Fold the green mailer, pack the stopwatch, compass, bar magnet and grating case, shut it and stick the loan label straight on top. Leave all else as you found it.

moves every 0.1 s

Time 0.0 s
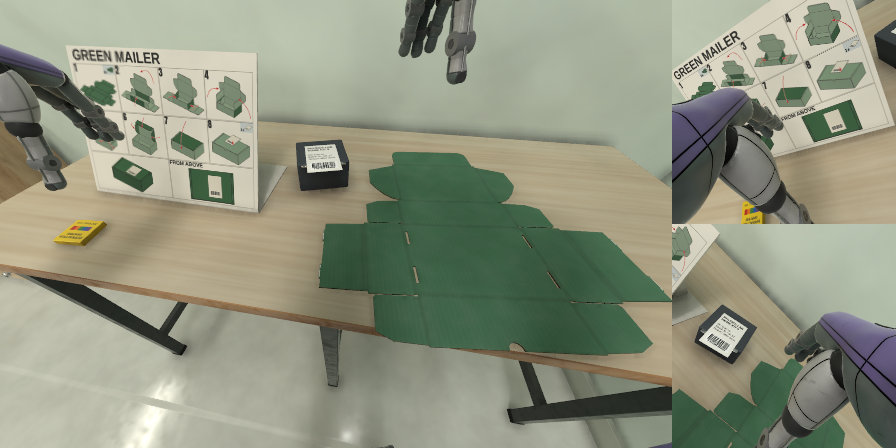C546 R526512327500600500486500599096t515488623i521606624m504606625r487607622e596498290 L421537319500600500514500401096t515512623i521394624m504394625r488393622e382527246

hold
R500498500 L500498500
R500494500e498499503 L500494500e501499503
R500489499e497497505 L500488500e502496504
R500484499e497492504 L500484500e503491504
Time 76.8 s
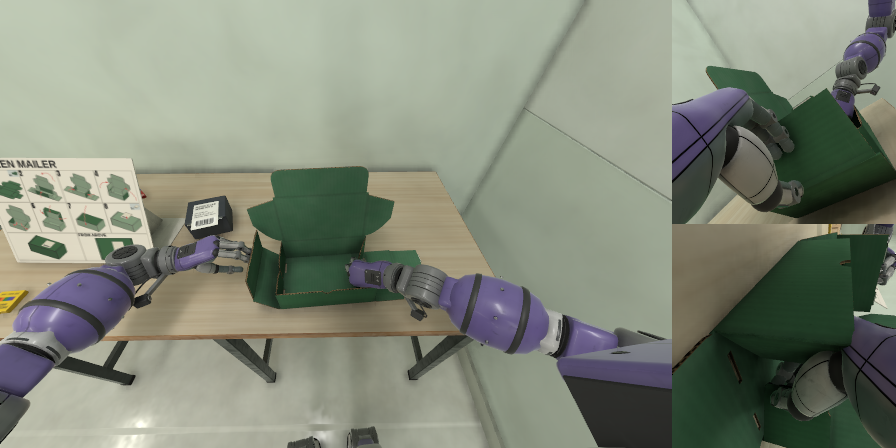C546 R517636341491562578401499489000t515540623i522554625m506550625r490543556e602582267 L445618331570569518433573483034t515477624i523428625m506428625r490460566e399580253

L529501506499508502500
L528500503499507502500m500499500
L529499503500507503500i501499500
L527503502500507505500e507498513
L524506502499506508500
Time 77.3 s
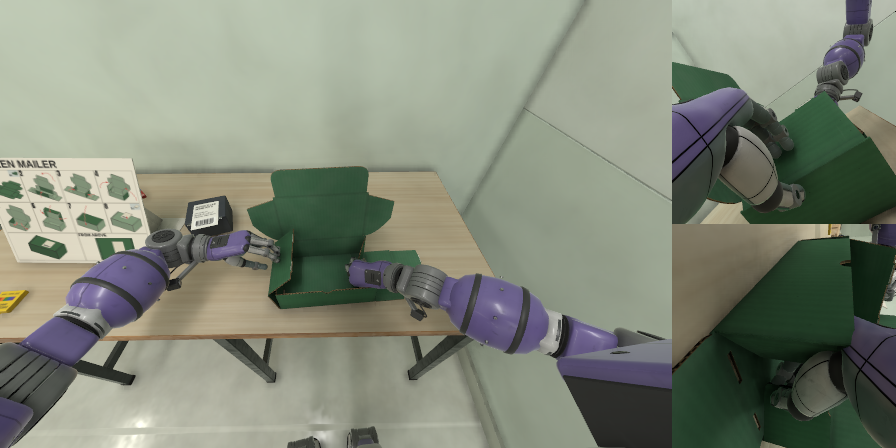C546 R517636341491562578401499489000t515540623i522554625m506550625r490543556e602582267 L460618333568573508428569492038t515480624i524426625m506427625r490460566e405581261

L518508501499505512500
L512508501499504516500
L508507501499502518500
L508506501499501518500i500501500
L507507501499500518500
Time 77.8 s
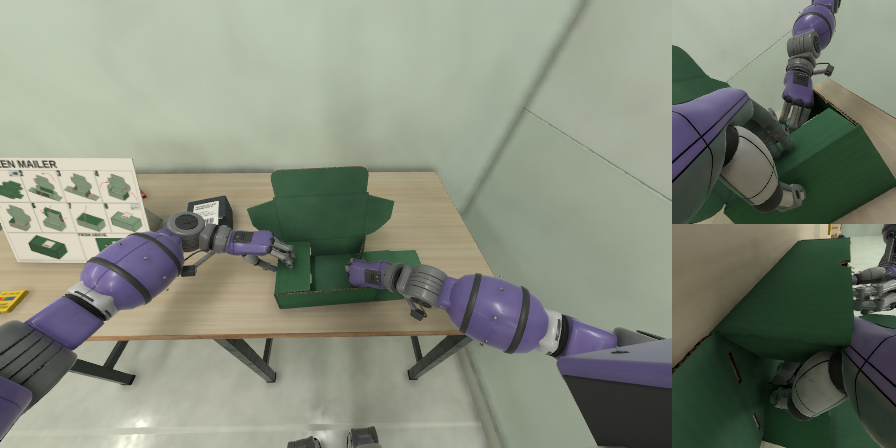C546 R517636342491562578401499489000t515540623i522554625m506550625r490543556e602582267 L466623333545589502411545496038t515480624i524426625m506427625r490460566e404576266

L505507501499500518500
L505508500501500518500m500500501
L505508500503499518500e495487507
L504509499506499517500i499500500
L504509499508499516500
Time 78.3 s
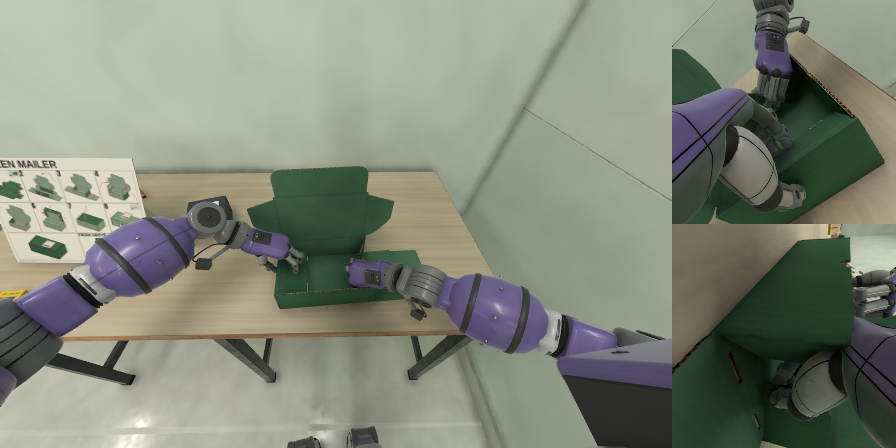C546 R517636342491562578401499489000t515540623i522554625m506550625r490543556e602582267 L467626333516599505401516495038t515480624i524427625m506426626r490460566e402570270

L504510499509498516500m501501500
L503509499509498516500
L503510499509498516500
L503509500509498515500
L502505501506498509500m499500500
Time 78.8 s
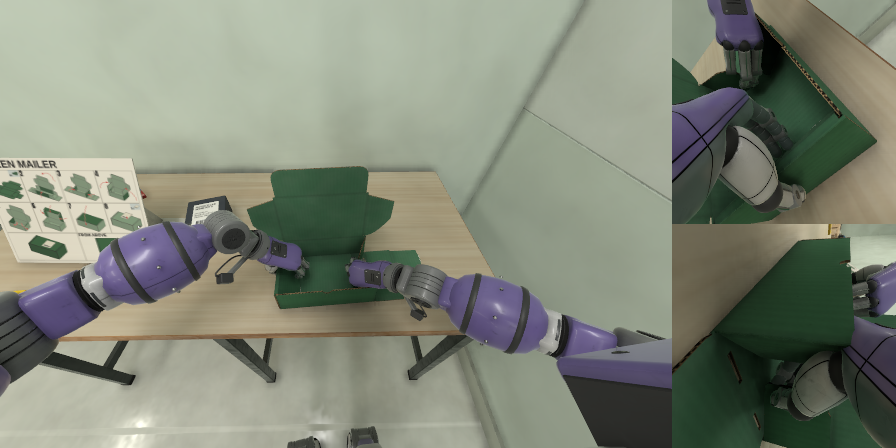C546 R517636341491562578401499489000t515540623i522554625m506550625r490543556e602582267 L468631333486597521401487492039t515480624i523426625m507427626r490460566e402569271

hold
L499502501i501501500
hold
hold
L500502500501500503500t500496500m500504500
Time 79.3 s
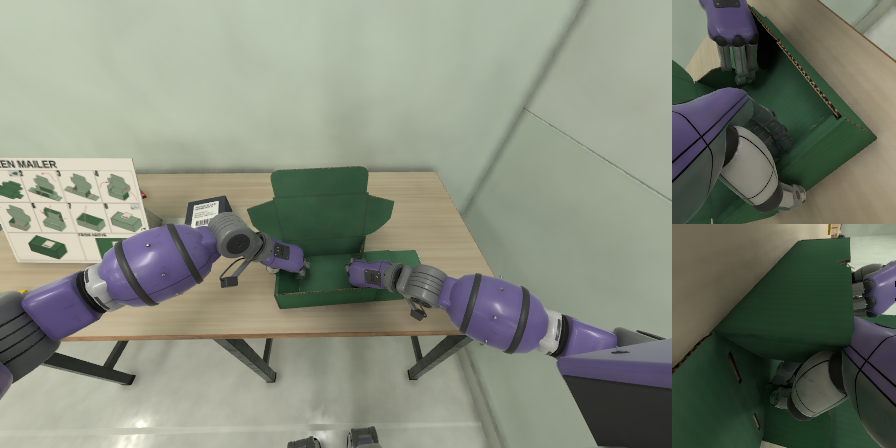C546 R517636341491562578401499489000t515540623i522554625m506550625r490543556e602582267 L468632333481595525402483490039t515480624i524426625m506427626r490460566e402569271

L499503500502499505500t500495500m500506500
L499503500503498505500t500499500
L499502500503498506500t500492498i499505499m500504498
L499502500503498506500t501489498i499506499m500505498r500500498
L499502501503498506500t500493499i499504500r500500497
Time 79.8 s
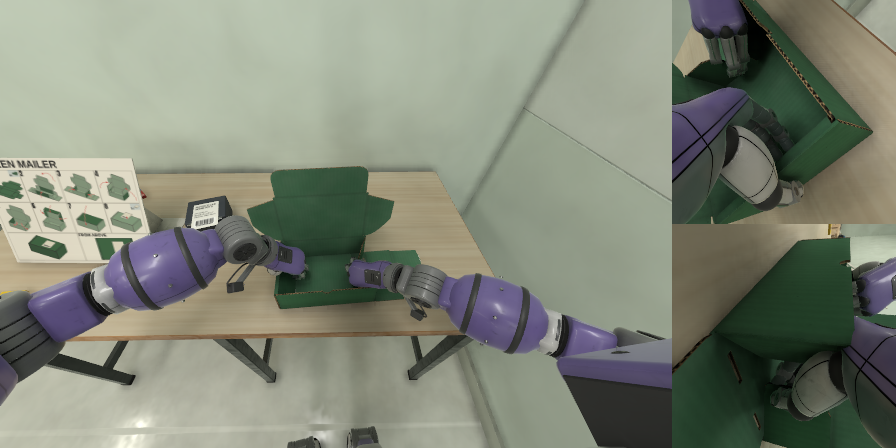C546 R517636341491562578401499489000t515540623i522554625m506550625r490543556e602582267 L467633333471591529405473486030t515475624i524429625m506431625r490460566e403570272

L500502500503498505500t500494499i500503500
L500502500503498505500t500494499i500504500m500504499
L499503500503498506500t501492498i500505499m500505499r500500499
L499504500502498505500t501490498m500506499
L497503500501500501500t501489498i499505499
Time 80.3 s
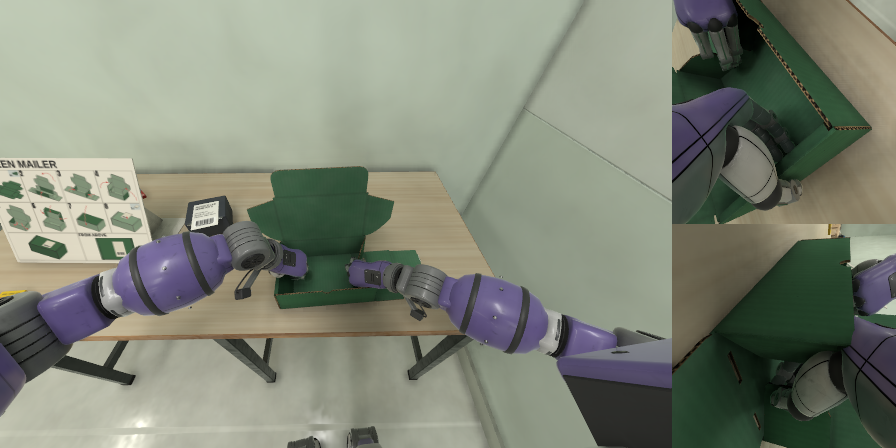C546 R517636342491562578401499489000t515540623i522554625m506550625r490543556e602582267 L467633333463587532407467482028t515474624i524431625m507432625r490459563e404571272

L496502500501502496500t502487498m499507499r500500499
L496501499501502494500t502487497i499506499m499508498
L496501500500503493500t502487497i499507498r500499499
L497500500500503493500t502486496i499510498m500511496
L497500500500503492500t502485496i499510498
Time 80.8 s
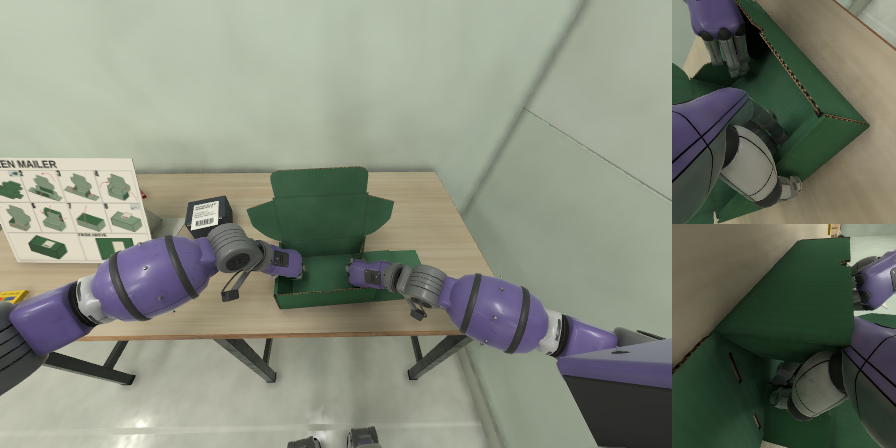C546 R517636341491562578401499489000t515540623i522554625m506550625r490543556e602582267 L466633333475590535403479486022t515470623i523432625m506434625r490459561e400570268

L497500499500503492500t502484496i499510498r500500499
L497499500500503492500t502483495m500510497
Lt502482494i499511497m499511496
Lt502481494i499512497m499512496r500500499
L499501501500500500500t502480493i499513496m499513495
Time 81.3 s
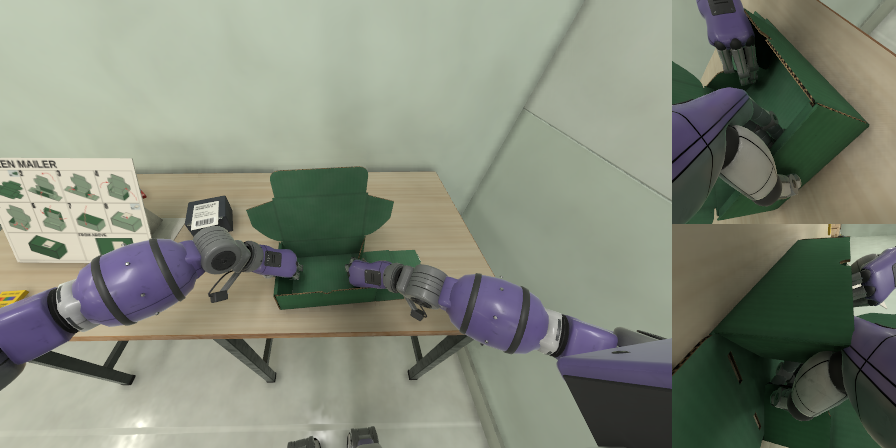C546 R517636341491562578401499489000t515540623i522554625m506550625r490543556e602582267 L466632332486592536401489490019t515469623i523433625m506435625r490459560e397568265

hold
Lt502478492i498514496m500513495
Lt502477491m499514494
Lt502476491i498515496r500499499
Lt502475490i499515495m499514494
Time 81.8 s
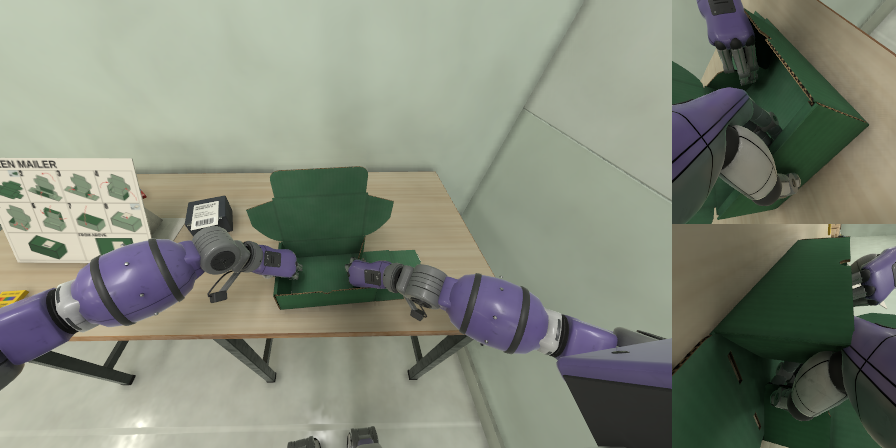C546 R517636341491562578401499489000t515540623i522554625m506550625r490543556e602582267 L465632332486592536401489490017t515468623i523435625m506437625r490459560e397568265

Lt503474490i499515495m500514494
L501500501t503474489i498514495m500513494
Lt503473489m500512495r500500499
Lt503472488i498512496m499512495
Lt503471487i499512496m499512495
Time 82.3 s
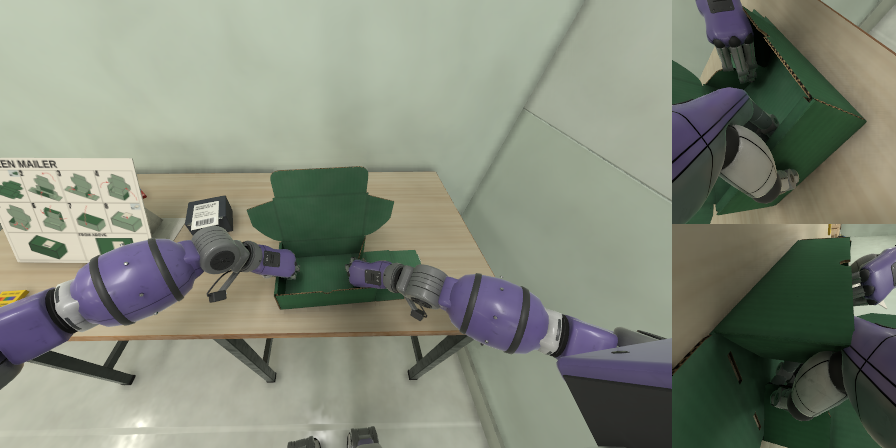C546 R517636341491562578401499489000t515540623i522554625m506550625r490543556e603582267 L465632333485592536401488490004t515463623i522444623m506444623r490457558e397568265

Lt503470486i499511496m499511495
Lt504469484i498512495m500512494
Lt504468484m500513494
L503500500499502496500t504467483i498513495r500500499
L503500500499503493500t504466482i498513494m500514493
L502500500498503492500t504465481i498513494
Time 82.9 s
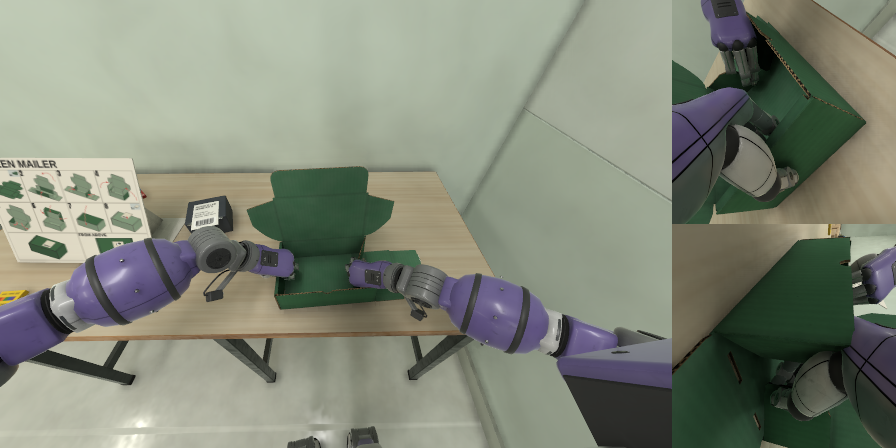C546 R517636341491562578401499489000t515540623i522554625m506550625r490543556e603582267 L465632332489593536401492492004t515463623i523444624m504445624r490457557e396568264

L502500500498502491500t505464480i497514494
L503500500498502491500
L503500500498503492500t505462478i498514493m502514491e499499499
L502500500498503491500t506461477i498515493m502515491r500500499
L502500500498502491500
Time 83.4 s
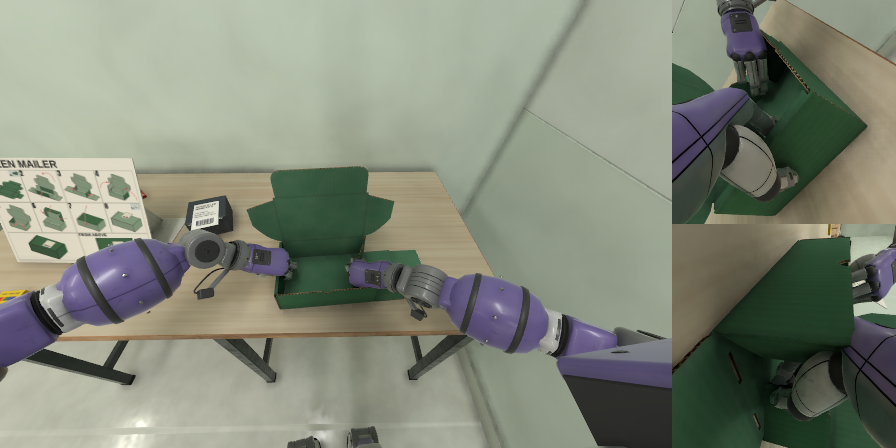C546 R517636341491562578401499489000t515540623i522554625m506550625r490543556e602582267 L465632332505594533400507497003t514463623i523445624m504446624r490456557e395567263

L503500500498501494500
hold
hold
L503501500496500497500t504464480i500513493m499513492
L502502501493500496500t503470485i500510495m499510494
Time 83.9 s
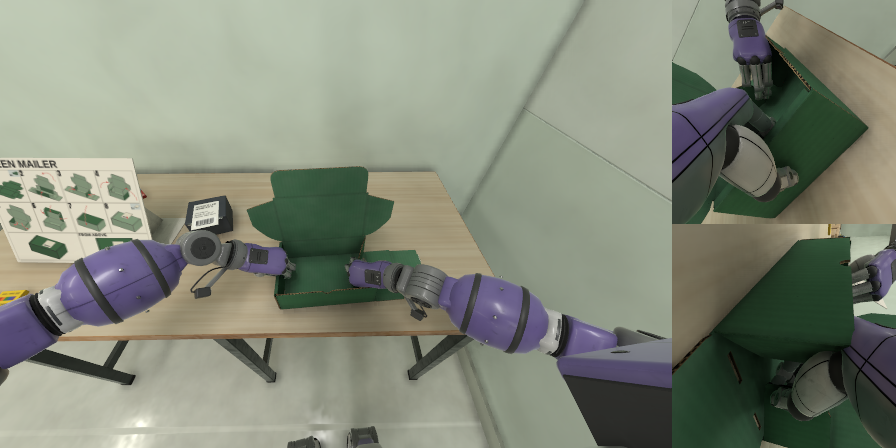C546 R517636342491562578401499489000t515540623i522554625m506550625r490543556e602582268 L465632332510595530401511498003t515463623i522445624m507445624r490456556e395568263

L501502502492501495500t502474488i500508497m498508496
L500503502492501495500t501477490i499505498m498506497
L501506502t501479491i499504498m499505497
L501509502t501480492i499504498m500504497
L502511502t501481493i499503499m500504498
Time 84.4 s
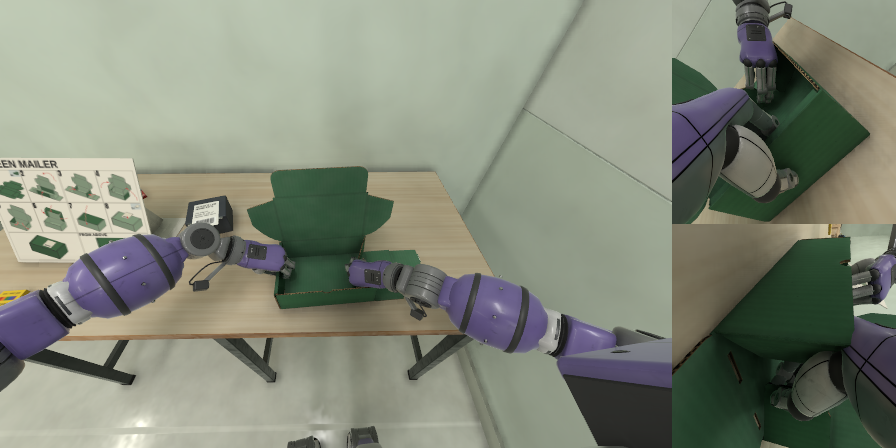C546 R517636342491562578401499489000t515540623i522554625m506550625r490543556e602582268 L465632333515596524401516499005t514465623i523444624m506445624r490456556e397569265

L502513502t503482494i499504499m500506497
L501514502m500505497
L501514502t503482494
hold
Lt502482494
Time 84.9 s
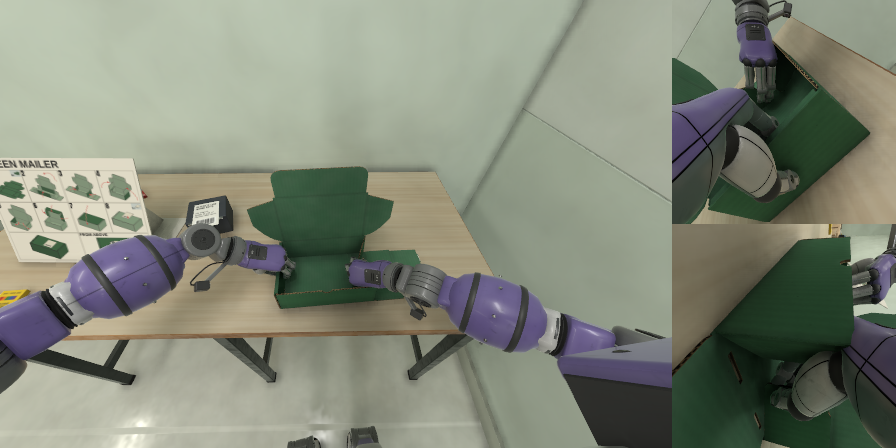C546 R517636342491562578401499489000t515540623i522554625m506550625r490543556e602582269 L465632333515596524401516499005t515465624i522445624m506446623r490456556e397569265

Lt502483494i500503499
hold
Rt503525488i499487494m499487492 Lm499504498
R501509501506501502500t501510496i500495498m500495497
R501505501505502502500t500499500i500501500m500501500 L501512501
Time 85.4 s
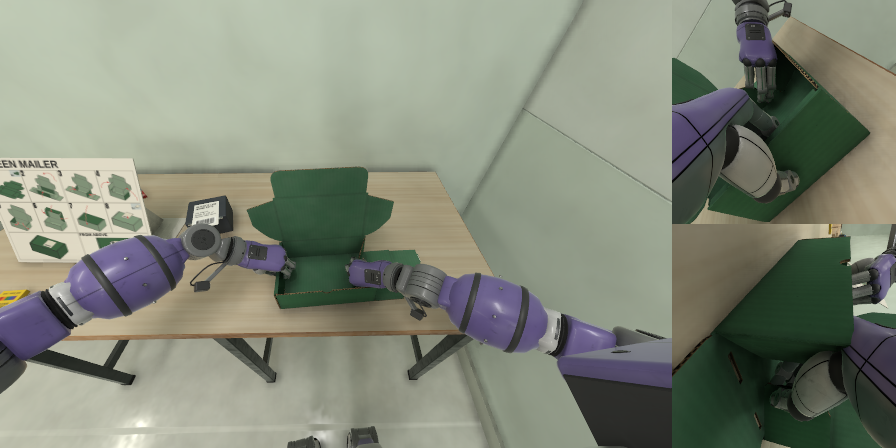C546 R517636342491562578401499489000t515539624i522554625m506550626r490543556e602582268 L465632333515596524401516499005t514466623i523445624m506446623r490456556e397569265

R500502501
R500498502504502503500t500499500i499502500m500502500
R500495502502503502500t500499500i499502500m500502500
R499492502500503501500t500496499i500505500m500506499r500499501
R499493502496504499500t500489500i501511500m499514499r500498505
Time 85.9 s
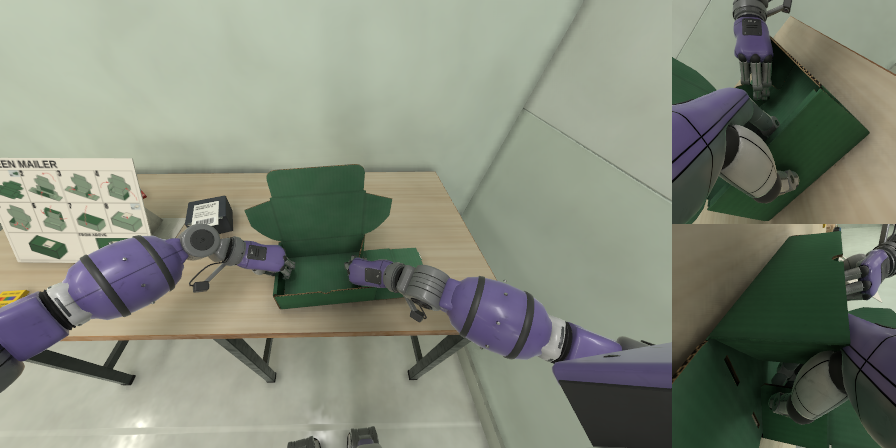C546 R517633341493562578400497493005t515535624i521558625m506554626r490543556e602584265 L464632333515596524401516498005t514465623i523445624m506446623r490456555e397569264

R500493503491504497500t500482500i501516501m500518500r500499505
R501490503487503497500t500476499i501518500m500519500r500499505
R502488502484501498500t500485500i501511500r500499505
R503484501482499501500t500496501
R504481501482497503500t500503501r500499503
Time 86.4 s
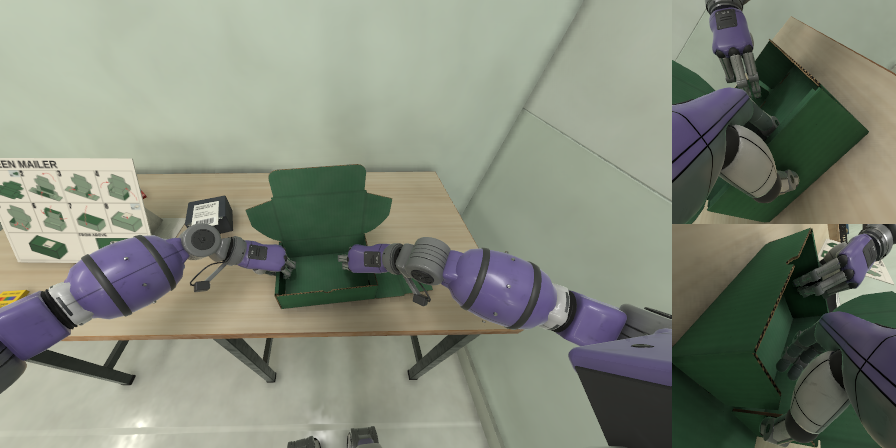C546 R518627341497579561400499497050t515512624i523577625m506577625r490541564e604576275 L465632333515596524401516498005t514465623i523445624m506446624r490456555e397569264

R505480502482496504500t500504500
R507479503482497505500t500503500
R513479503483497506500
R520481504485498508500
R533486506487501510500
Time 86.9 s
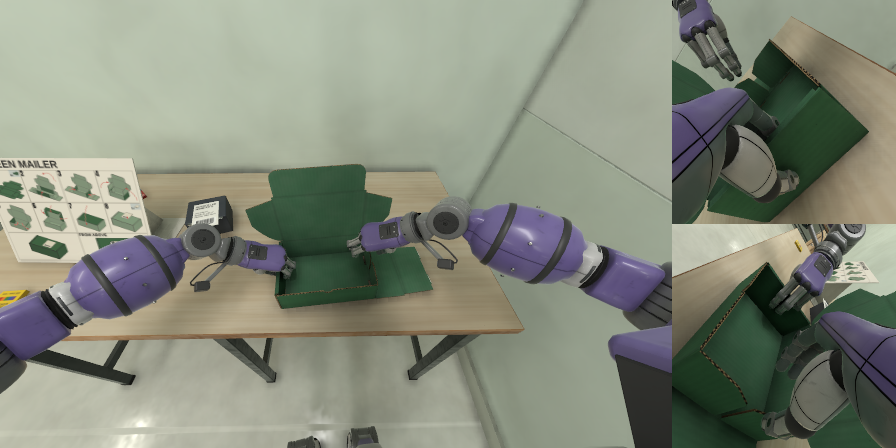C546 R523616340485593534401487493046t515516624i523578625m506577625r490540566e609564281 L465632333515596524401516498005t514465623i523445624m506446624r490456555e397569264

R545492508489503511500
R549499507490503511500 L500512501497500498500
R548507506490503512500 L499512501497500496500
R547515506490504512500 L498512500498499495500
R545520505490504511500 L498512500498499495500
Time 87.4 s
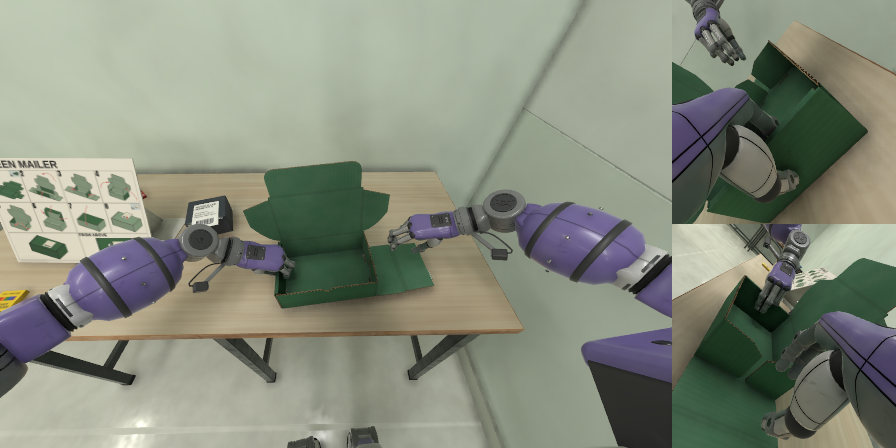C546 R545615342468593519405468502046t515516624i523578625m506577625r490540566e615561272 L464632333518595524402519499005t514465623i523444624m506446624r490456555e397570263

R543523504490503510500 L499511500497500495500
R540525503491503510500 L499511500497500495500
R527532503494503508500 L499512500498500495500
R511538502497501506500 L499512500498500495500
R501528501498500503500
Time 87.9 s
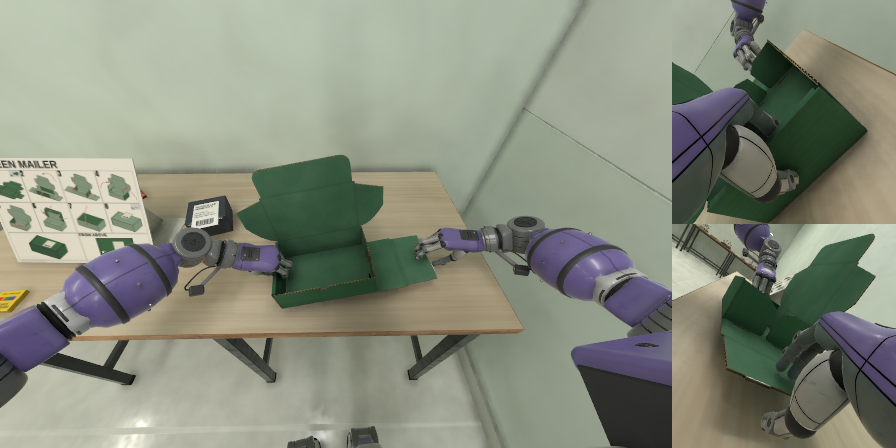C546 R565631343451587508414450513046t515516624i523578625m506577625r490540566e607572275 L464632333526593525404528499005t515465623i523444624m506445624r490456555e397573261

R499512501
hold
hold
R499501501m501500500
hold
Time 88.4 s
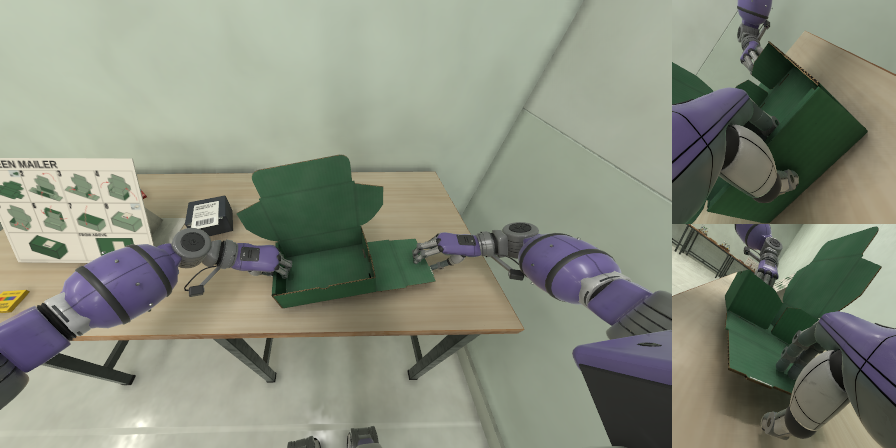C546 R564633343451587507414450513046t515516624i523578625m506577625r490540566e606573275 L464632333527593525404528499005t514465623i523444624m506445624r490456556e397573261

R496502503
R489503508500498500500
R484500510500497500500 L501512500497500500500
R485494508500498500500 L502512500497500503500
R487488504500499500500m499500500 L503511500497500506500
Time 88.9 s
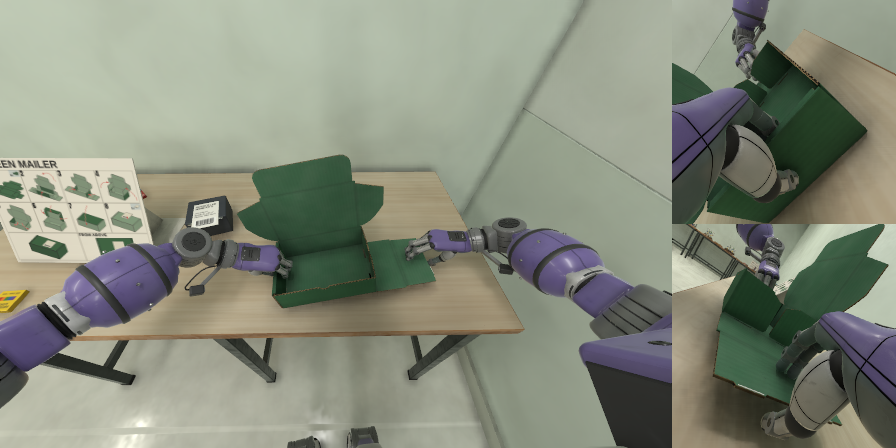C546 R560633346450587506414450511046t515516624i523578625m507577625r490540566e603574278 L464632333526593525404527499005t515465623i523444624m506445624r490456555e397572262

R489480502500499501500 L504511500496500507500e503495510
R488475500500500502500 L504511500496500506500e504495511
R487473500500500503500e512488495 L504511500496500506500
R484473499500498503500 L504511500497500506500
R480474498500496501500
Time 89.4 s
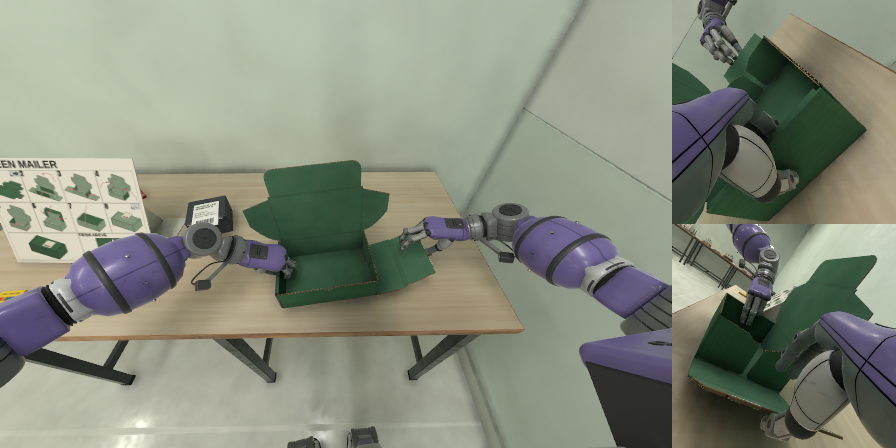C546 R552619345448585505415447509047t515515624i523578625m506577625r490540566e608569276 L465632333512596523401513498005t515465623i523444624m506445624r490457554e397568266

R477477498500495499500
R474481498500494498500t501502500 L501511499
R472484497499493496500t501503500
R470485497499493495500
R469486497500494494500
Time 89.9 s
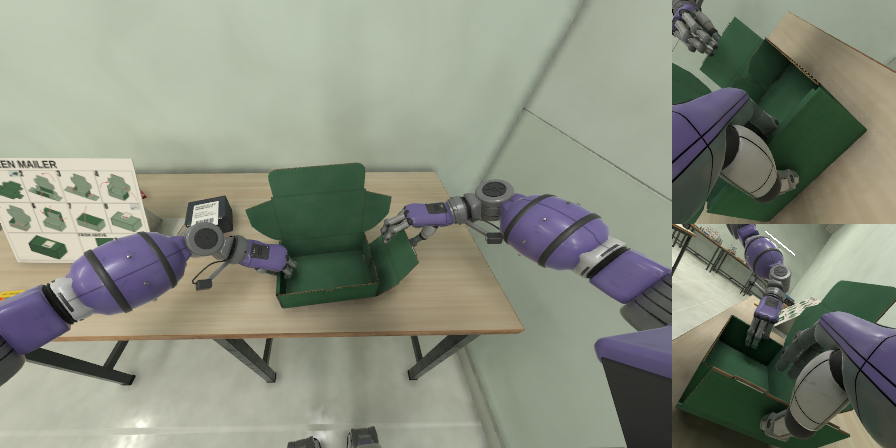C546 R538608343453588499412453499047t515515625i523578625m506577625r490540566e607566280 L465632333512597523401513498005t515465623i523444624m506445624r490456555e397568266

R468489497500495494500t501503499
R468492497500496494500e491496514
R467493497500496494500e490496515
R469495497500497495500
R473500497500499497500t500502500
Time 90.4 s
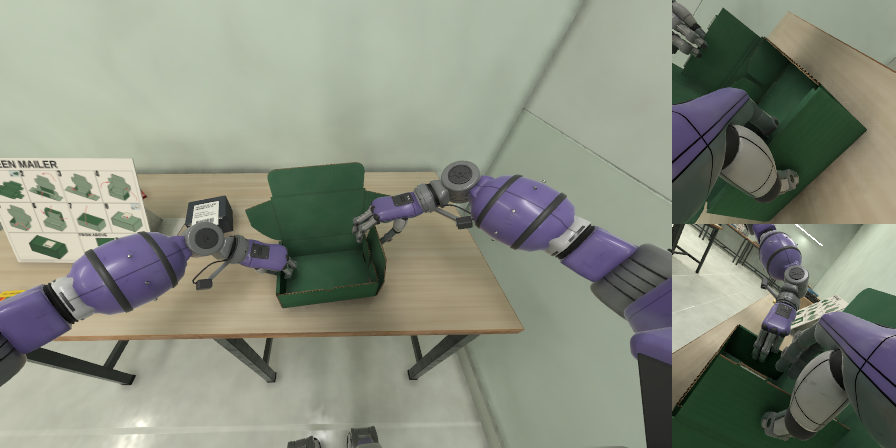C546 R521604340463593496407463492046t515517624i523578625m506577625r490540566e602565288 L465632333512597523401513498005t515465623i523444624m506445624r490456555e397568266

R475504498500500497500
R475511499500500496500t500502501
R477519498501500496500
R484526499501500496500
R491527500500500496500
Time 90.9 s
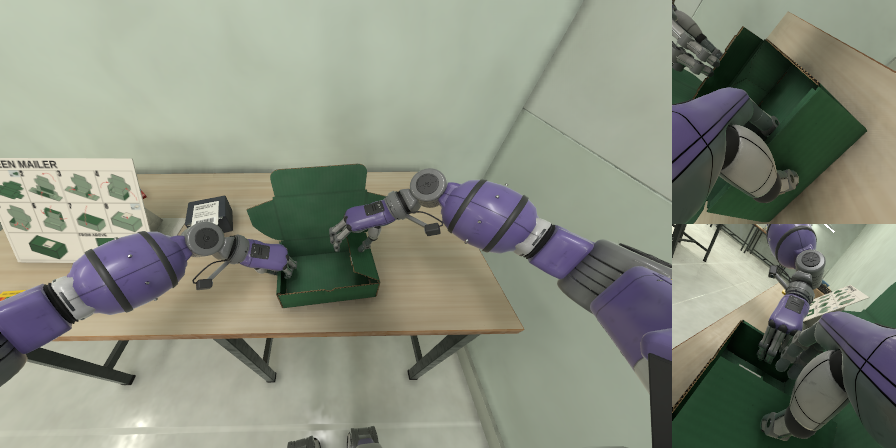C546 R509611339470595497405470491046t515517625i523578625m506577625r490540566e595569292 L465632333512597523401512498005t515465623i523444624m506445624r490456555e397568266

R499525501
R504519502
R505512502500500500500t500497500
R506500502500500502500t500496500
R512481503500500506500t500496500e512492496
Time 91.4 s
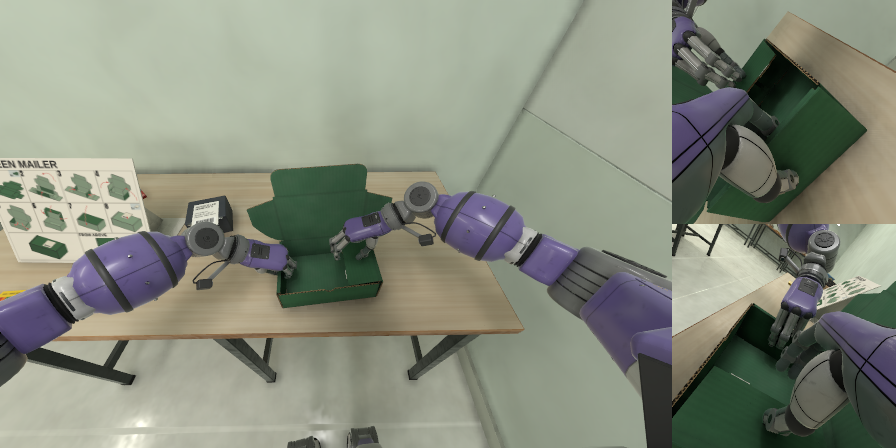C546 R510618339472596497404472491042t515520624i523578625m506577625r490540566e594571291 L465632333512597523401512498005t515465623i523444624m506445624r490456555e397568266

R521470504499500509500t500496500
R529471505499500511500t500497500
R535478505499501512500t500498500
R538486506499503512500
R539492507499506512500t500501500
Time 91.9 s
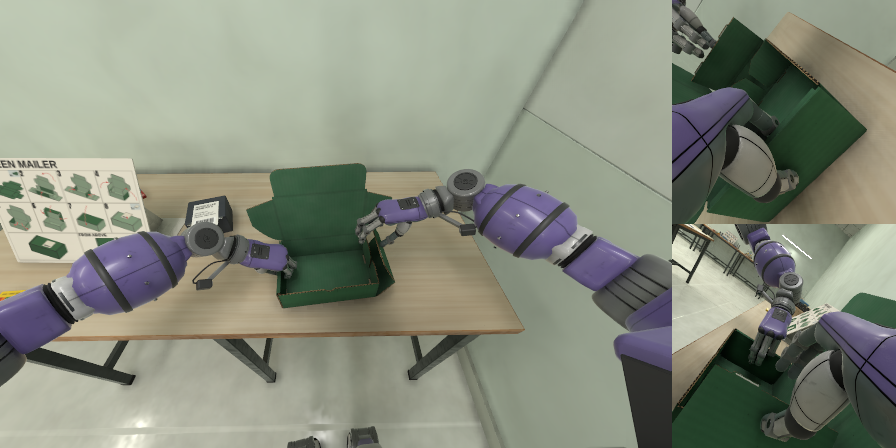C546 R526604341453588497412453493047t515515624i523578625m506577625r490540566e604567284 L465632333512597523401513498005t515465623i523444624m506445624r490456555e397568266

R539498507500509511500
R540501507500510511500e514498480
R540503507500510511500e512498482
R532503506500509509500
R516502504
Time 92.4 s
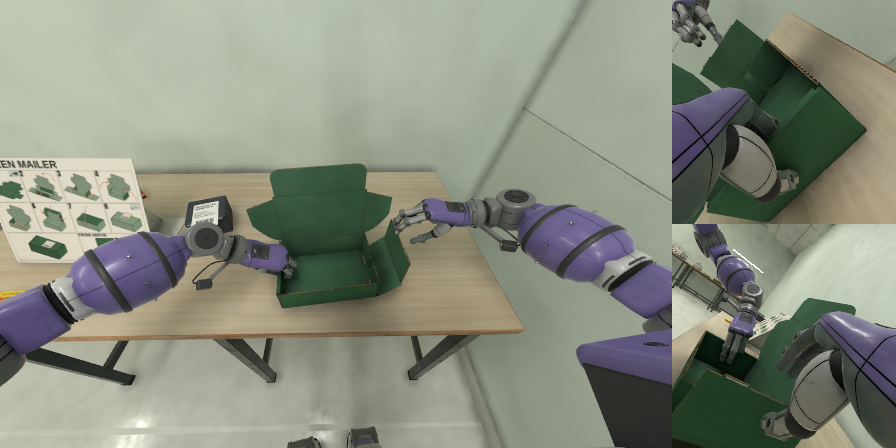C546 R544604344438578506422437507046t515516624i523578625m506577625r490540566e611567274 L465632333512597523401513498005t515465623i523444624m506445624r490456555e397568266

hold
hold
hold
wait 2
R499502501
hold
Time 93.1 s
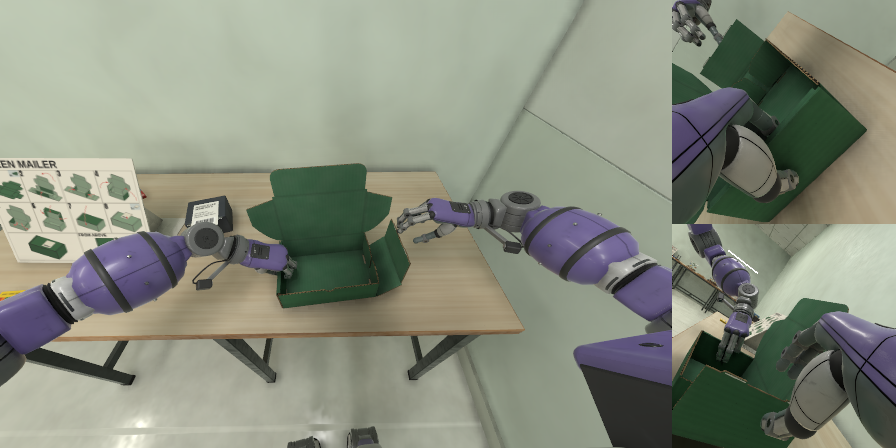C546 R546604344436577507424436508046t515516624i523578625m506577625r490540566e611567273 L465632333512597523401512498005t515465623i523444624m506445624r490456555e397568266

hold
hold
R514512500500500505500t500504500i501496500m500496500e493512497
R525524499500499508500t500508499i500497500e485524497
R518534498500499507500t500502500i500499500m500499500e479529500
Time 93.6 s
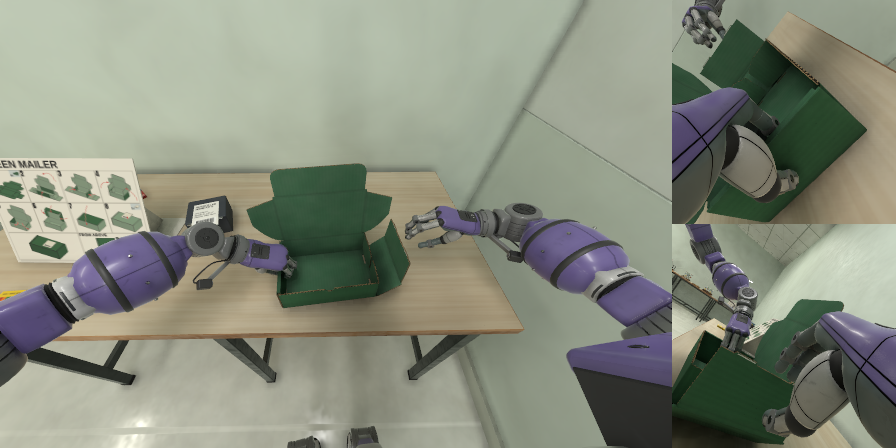C546 R553610344431572507429430508038t515521624i524575625m506574625r490540566e608572273 L465632333512597523401513498005t515465623i523444624m506445624r490456555e397568266

R502535500500499505500t500505500i500497500m500498500e479523505
R488525501500497502500t501515497i499491499m500492498r500501498
R479512503500495500500t500502500i500499500m500499500r500501500
R474506503500493500500t500495500r500500501
R472503502500492500500
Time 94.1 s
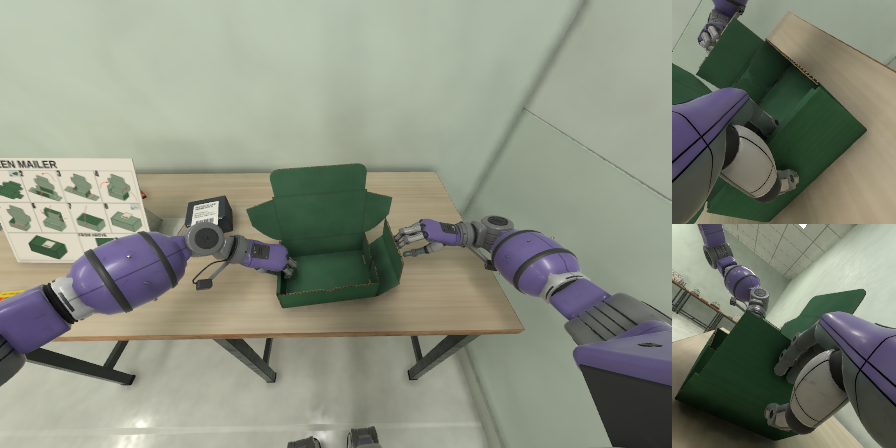C546 R544619344428569501431428501034t515523624i523572625m506572625r490541566e598580278 L465632333512597523401512498005t515465623i523444624m506445624r490456555e397568266

R472500500500493499500t500495501
R472498499500494498500
R471500497500493498500
R472502497500493497500
R475505498500494494500
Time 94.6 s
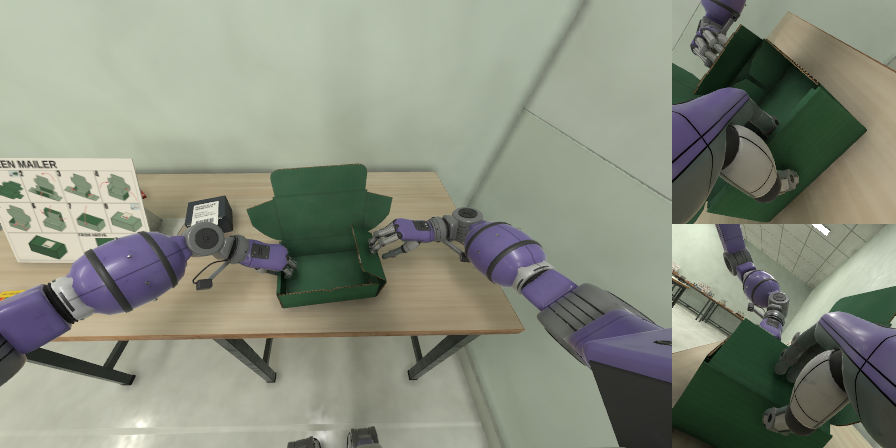C546 R529619342431572492428431492038t515520625i523573625m506573625r490540566e592582282 L465632333512597523401512498005t515465623i523444624m506445624r490456555e397568266

R479507499501494491500e496495509
R485507499502496487500
R491507499502498484500
R493507499503498483500m501500501
R494507500503499482500
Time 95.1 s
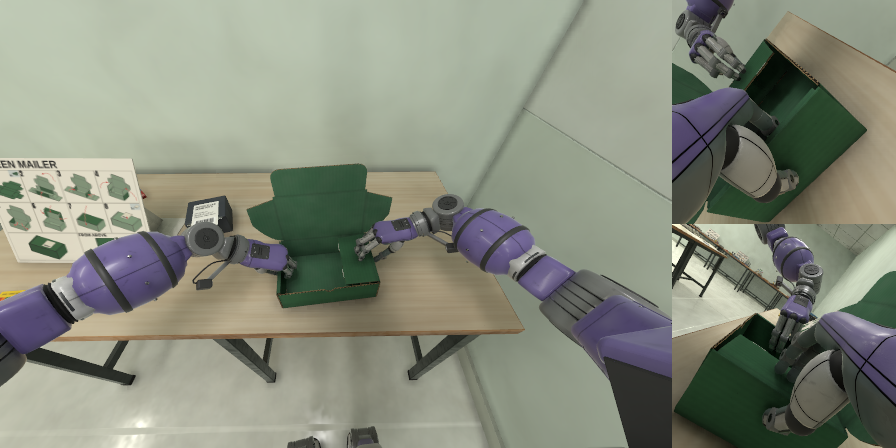C546 R523623341454588492413453485038t515520625i523574625m506573625r490540566e593578286 L465632333512597523401512498005t515465623i523444624m506445624r490456555e397568266

R494507500503500482500
R494508500503500482500
R496509500504500483500
R497509500507501484500
R496509499510501485500
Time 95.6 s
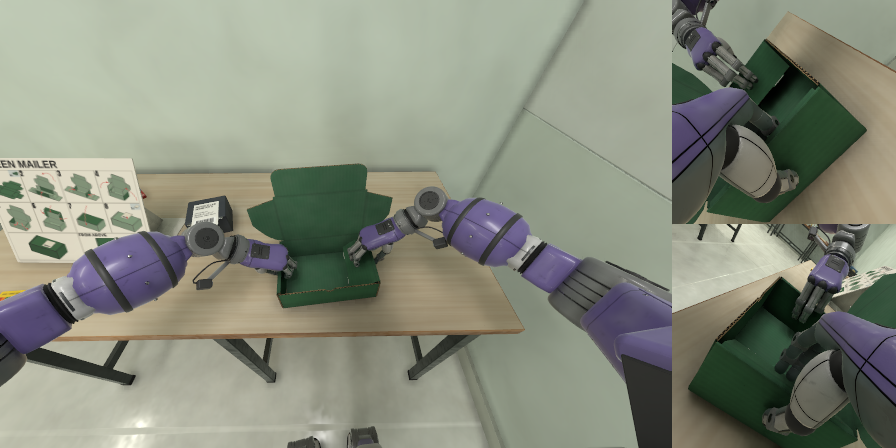C546 R522627340484599502403485483039t515520625i523574625m507574626r490540566e594574289 L465632333512597523401512498005t515465623i523444624m506445624r490456555e397568266

R496509499511501486500i500499500
R497509499511501487500
R498509500512502487500m499499499
R498510500512503486500
R498509500511502488500e499498502
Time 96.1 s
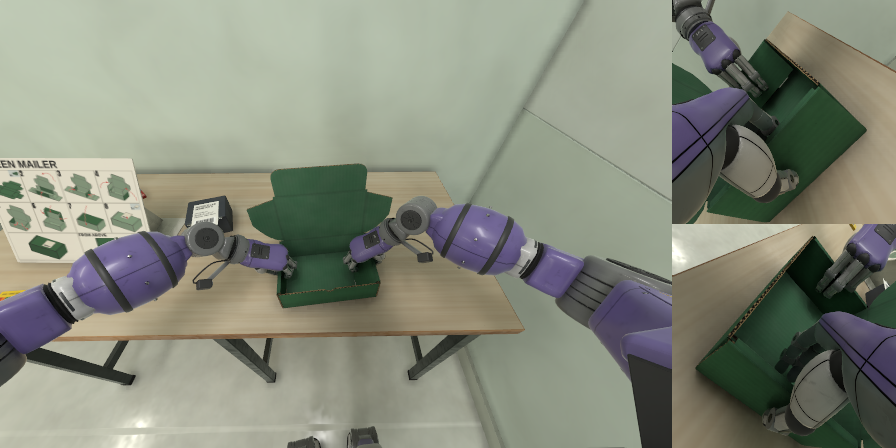C546 R521632340509597524402513486038t515520625i524574625m506573625r490540566e596572289 L465632333512597523401512498005t515465623i523444624m506445624r490456555e397568266

R498506501507501493500
hold
Ri501498500
hold
R500501501501500499500t500504499i500500501m500498500
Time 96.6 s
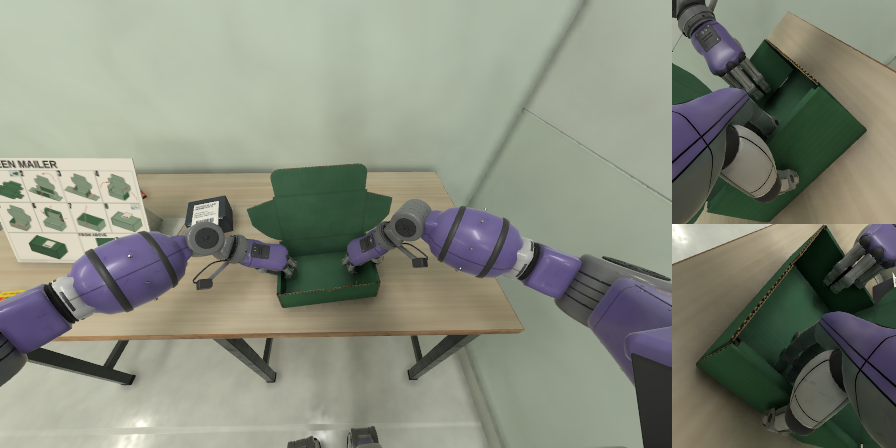C546 R521633340513595528402517488038t515520625i524573625m506573625r490540566e595572289 L465632333512597523401512498005t515465623i523444624m506445624r490456555e397568266

R501502501502501497500t500506500i499501500m500496501
R501503501503501496500t500501500
R501503501504501496500i500497499m501500500
R501503501504502495500t501516496i499489498m500493497r500500498
R501503502503502495500t501511497i500493499m500496498r500500497
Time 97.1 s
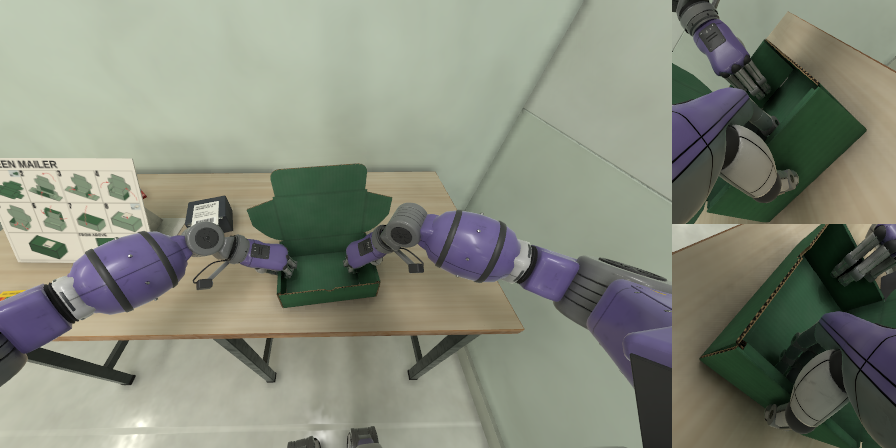C546 R522633341522592534404526492028t515526624i523570625m506568624r490540565e595573289 L465632333512597523401512498005t515465623i523444624m506445624r490456555e397568266

R501503502504501495500t500506499i500496500m500497499
R500502501504501495500t500505499i500498500
R501503502504502495500t500506499i500497500m500498500r500500499
R502504502504502495500t501508498i499496499
R502504502504502496500t501509498i499495499m500496499r500501499
